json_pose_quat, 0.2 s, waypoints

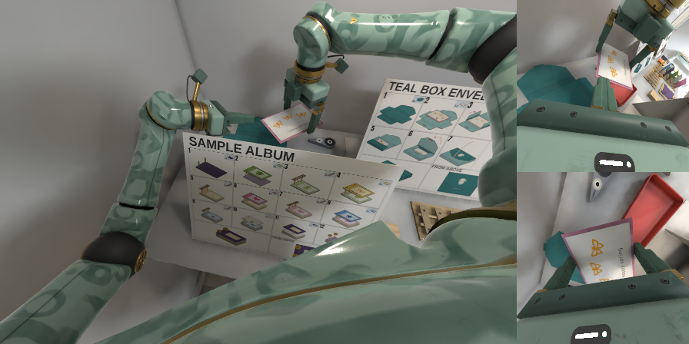R 492 -285 166, -1 0 -100, -99 -16 1, 104. L 515 -142 187, 3 -93 -38, -96 -14 26, 0. Base. Camera 137 -25 543, 50 -19 -85, -36 -93 0
{"right": {"position": [0.492, -0.285, 0.166], "rotation": [0.005, 0.761, -0.648, -0.003], "gripper": 0.104}, "left": {"position": [0.515, -0.142, 0.187], "rotation": [0.440, 0.672, -0.487, 0.342], "gripper": 0.000}, "base": [0.000, 0.000, 0.000]}

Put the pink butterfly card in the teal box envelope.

{"right": {"position": [0.503, -0.265, 0.144], "rotation": [0.005, 0.717, -0.697, -0.004], "gripper": 0.098}, "left": {"position": [0.517, -0.135, 0.167], "rotation": [0.414, 0.676, -0.494, 0.357]}}
